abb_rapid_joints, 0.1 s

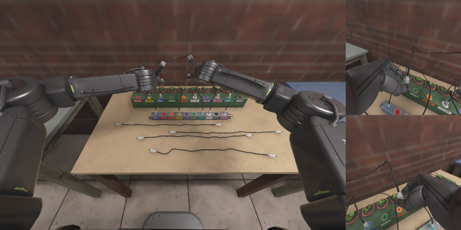R joints 86 31 -85 87 37 -61 127, 706 -81 1082, 49 56 -67, 75 -66 -1, 3, tips 14 28 104, 14 50 105, 5 38 52, -8 36 47, -18 36 43. L joints 96 32 -99 99 36 -65 143, 658 59 1082, 51 -55 -66, -74 -68 0, 2, tips 12 -30 104, 13 -52 105, 5 -37 52, -9 -36 47, -18 -35 42. Torso joints 739. Base. Camera 136 1 1409, 68 1 -73, 1 -100 0
T_ROB_R: MoveAbsJ [86.3,31.0,-85.3,86.6,36.7,-60.7,126.7], vmax, fine, tool0;
T_ROB_R: g_MoveTo 3.4;
T_ROB_R: Set_thumb [14.1,28.0,104.1];
T_ROB_R: Set_index [14.1,49.5,105.5];
T_ROB_R: Set_middle [5.2,38.3,52.4];
T_ROB_R: Set_ring [-8.5,35.9,46.5];
T_ROB_R: Set_little [-18.4,35.6,42.7];
T_ROB_L: MoveAbsJ [95.8,32.4,-98.8,99.3,36.1,-64.6,143.4], vmax, fine, tool0;
T_ROB_L: g_MoveTo 2.1;
T_ROB_L: Set_thumb [12.4,-29.9,103.7];
T_ROB_L: Set_index [13.0,-51.9,104.5];
T_ROB_L: Set_middle [5.2,-37.5,52.5];
T_ROB_L: Set_ring [-8.9,-36.1,46.8];
T_ROB_L: Set_little [-18.3,-35.4,42.4];
Set_torso [739.1];
Set_base [0.0,0.0,0.0];

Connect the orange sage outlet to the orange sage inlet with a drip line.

T_ROB_R: MoveAbsJ [86.4,31.4,-85.3,87.5,36.5,-61.1,127.0], vmax, fine, tool0;
T_ROB_R: g_MoveTo 0.0;
T_ROB_R: Set_thumb [14.1,39.8,100.3];
T_ROB_R: Set_index [15.4,39.1,101.9];
T_ROB_R: Set_middle [5.2,37.9,52.7];
T_ROB_R: Set_ring [-8.9,35.3,47.0];
T_ROB_R: Set_little [-17.9,35.1,42.9];
T_ROB_L: MoveAbsJ [96.0,32.6,-98.8,100.0,36.0,-65.0,143.6], vmax, fine, tool0;
T_ROB_L: g_MoveTo 0.0;
T_ROB_L: Set_thumb [12.2,-39.0,100.6];
T_ROB_L: Set_index [14.0,-43.2,101.6];
T_ROB_L: Set_middle [5.1,-37.3,52.9];
T_ROB_L: Set_ring [-9.1,-36.3,46.5];
T_ROB_L: Set_little [-17.8,-34.9,42.8];
Set_base [30.6,4.8,0.1];
